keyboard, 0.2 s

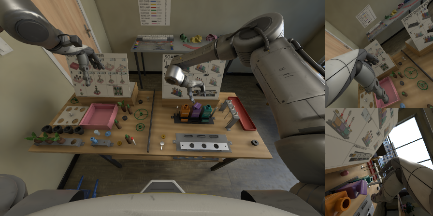R 226 479 481, 40 85 -34, 86 -23 45, 44, tips 12 10 134, 16 93 135, 7 47 80, -11 44 71. L -284 263 405, 0 100 0, 0 0 -100, 104, tips 9 10 133, 25 -112 135, 6 -113 135, -11 -113 131. Base. Head 0 50. Camera 687, 0 77 64, 100 0 0

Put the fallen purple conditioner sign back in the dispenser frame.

R> a3 r2 w2 k13 q13 x2 index 0 -1 0
